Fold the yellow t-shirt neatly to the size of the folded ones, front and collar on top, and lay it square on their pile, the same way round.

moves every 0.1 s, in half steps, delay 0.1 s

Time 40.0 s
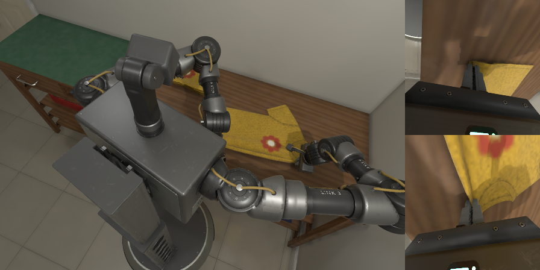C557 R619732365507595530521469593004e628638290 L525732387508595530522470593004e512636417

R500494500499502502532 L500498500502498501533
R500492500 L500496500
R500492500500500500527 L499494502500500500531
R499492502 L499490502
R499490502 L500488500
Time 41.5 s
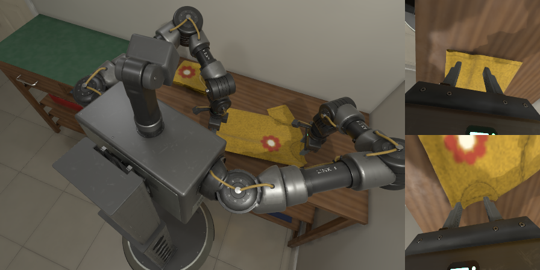C557 R623719380502600508523492597050e625626318 L529719402502600508523492597051e494623439

R518506574490500501500 L515508575492500502500
R519512577493500501500 L517512576492498502500
R517520572495500502500 L517518572492498502500e474512526
R514524565495500502500 L515524566
R512530548 L510530547497500501500
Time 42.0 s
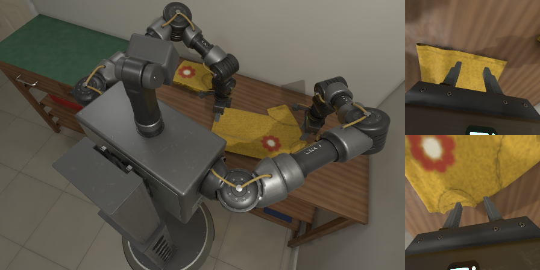C557 R627721397500600501523499597050e619628337 L533722419500600501523499597051e487625446

R509532533498500499500 L506532533
R506528517 L505526519
R501520510 L503520511
R501510503
L500504500
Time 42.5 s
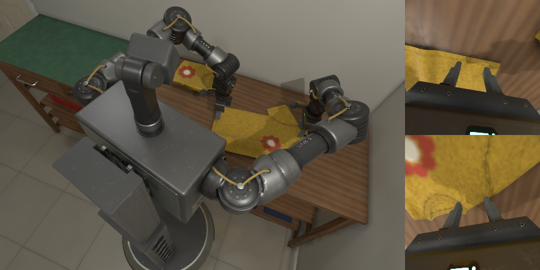C557 R628728403500600500524500597050e614634348 L535728426499600500523500597051e486630448

R500500500
hold
hold
R500506500 L500504500498500499500
R500512500500498500500 L498512499498502499500
R498516499 L498522499
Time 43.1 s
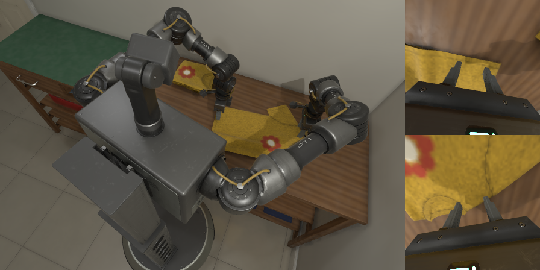C557 R628729403500600500523500597050e614635349 L535729425500600500523500597051e486632449

R499514502 L498526499
R500510500 L500526500
R500508500 L500522500
R500506500 L500518500
R500504500 L498514499
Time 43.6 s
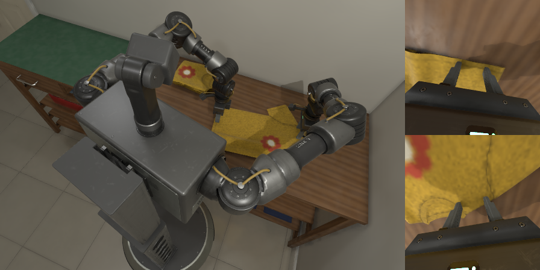C557 R628732403500600500523500597050e614636349 L534734425500600500524500597051e486635449

L498512499
R502504501 L500508500
R500506500
R500504500 L498506499
hold
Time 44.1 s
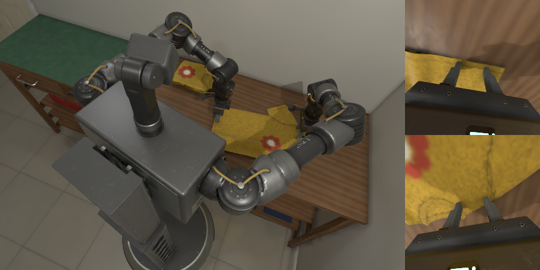C557 R628733403500600500523500597050e614637349 L534734425500600500524500597051e486635449

hold
hold
R500504500
R500508500
R500510500 L500504500
hold
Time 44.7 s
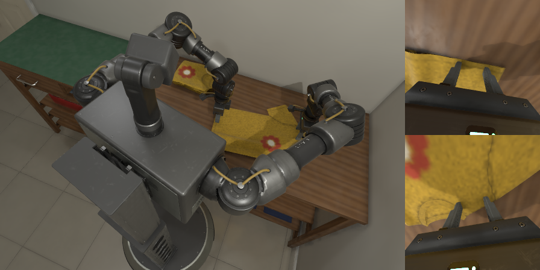C557 R628734403500600500523500597050e614638349 L534734425500600500524500597051e486635449

R499504502 L500506500
hold
hold
R500506500
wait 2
R500506500500500500496 L498506499498500499495
R499504497 L499506497
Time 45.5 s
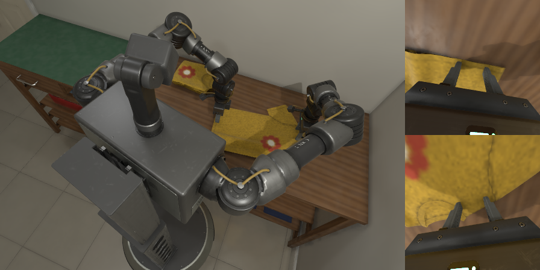C557 R628734403500600500523500597050e614638349 L534734425500600500524500597051e486635449

R500506496500500500492 L497506496500500500490
R500506496 L498506495
R500506496500500500496 L498506495499500502497
R499506493 L498506495
R499506493500500500496 L498506495499500502496
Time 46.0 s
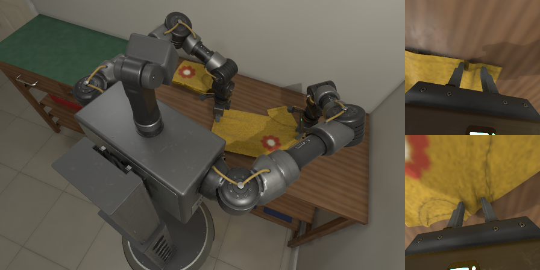C557 R628734403500600500523500597038e615638348 L534734424500600500524500597038e486636449

L497506494500500500500
R501506494500500500496 L497506494500500500496
R499506493 L497506494
R499506493500500500496 L498506495499500502496
R499506493 L498506495
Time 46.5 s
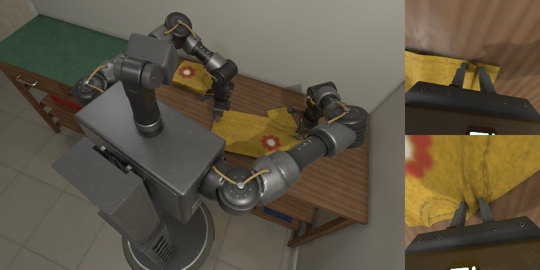C557 R628734401500600501523499597030e616637347 L534734423500600500523500597030e486636449

R499506493499500502496 L498506495500500500496
L499506493
R500506496498500499496 L498506495498500499496
R499506493 L498506495
R499506493500500500496 L498506495499500502496
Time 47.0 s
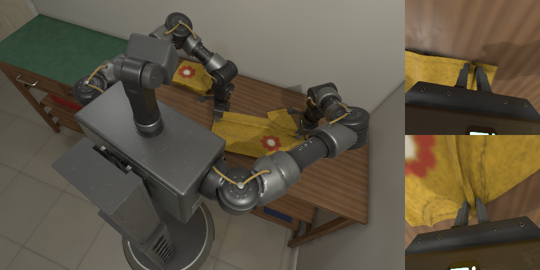C557 R627734400500600500523500597018e616637346 L534734422501600500523500597018e486636448

R499506493 L498506492499500502500
R499506493500500500496 L498506492500500500496
R499506493
R501506494500500500497 L498504495500500500497
R499506493 L498506495
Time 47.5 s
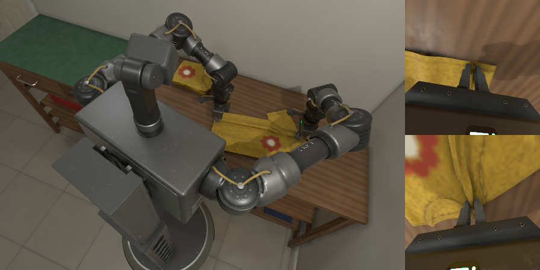C557 R627734399500600500523499597006e617637344 L533734421501600500523500597007e487636448

L498506495
R500506496 L498506495497500501500
L499506497497500501495
hold
L500504500
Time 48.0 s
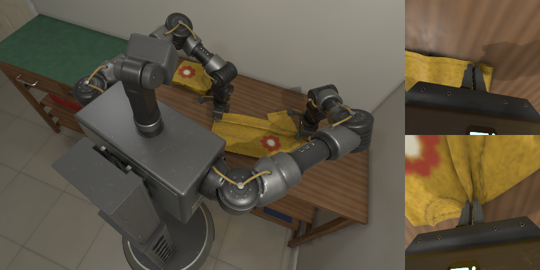C557 R627734398500600501523499597006e617637344 L533734420500600500523500597004e487636448

hold
L500506500
hold
hold
hold
hold
hold
hold
hold
L500504500
hold
L500506500
hold
hold
hold
hold
hold
hold
L500504500
hold
L500506500
hold
hold
hold
hold
R501508498
L500504500
R501506498
L500506500
hold
hold
hold
hold
hold
hold
L500504500
hold
L500506500
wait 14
L500504500
R502504497
R500502496497500501500 L500500500
R501496494497502501495 L499494497
R500490496 L499488497
